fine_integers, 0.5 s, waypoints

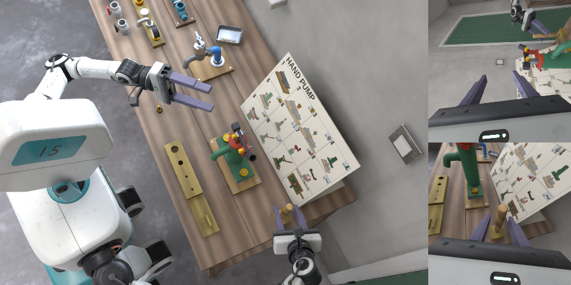R 557 -299 112, 36 67 -64, 88 -47 1, 50. L 490 54 346, 56 -82 13, -2 -17 -98, 75. Base. Camera 212 -410 1375, 20 31 -93, 85 -53 1
55674,-29862,11202,-21544,-12982,-10061,4987,48987,5358,34578,-6494,17474,-20671,7507,0,0,0

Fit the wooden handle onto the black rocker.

55676,-29863,11668,-21549,-12986,-10073,987,48988,5360,34575,-6492,17475,-20671,7507,25,-5,0
